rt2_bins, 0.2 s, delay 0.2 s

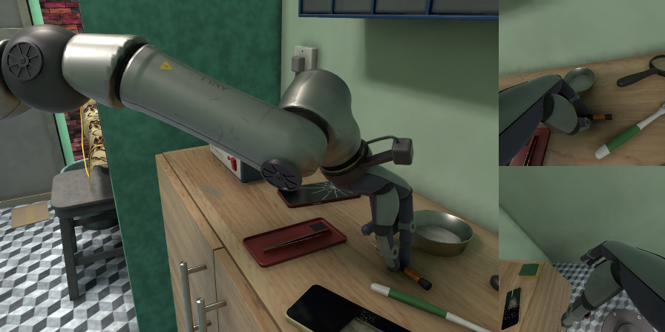R 484 -56 246, 44 46 -77, 36 -88 -31, 106, tips 16 -12 136, 28 115 137, 6 116 138, -18 116 134. L 795 316 17, 21 -26 -94, -57 -82 10, 0, tips 17 -37 138, 23 -60 139, 6 -37 99, -11 -30 88. Camera 659 -131 337, -14 91 -39, 99 14 -2

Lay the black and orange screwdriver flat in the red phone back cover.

0 128 128 128 128 128 128 0 128 128 128 128 128 128 128 128 128 128 128 128 128 128 127 128 128 128 255 128 127 128 128 129 128 128 129 126 128 128 125
